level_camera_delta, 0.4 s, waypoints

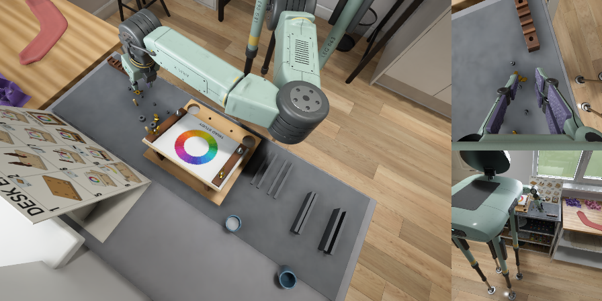R -248 542 453, -35 91 22, 74 12 66, 30. Base. Camera 1375, 4 92 38, 100 -5 0

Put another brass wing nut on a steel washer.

R496493516481497468470
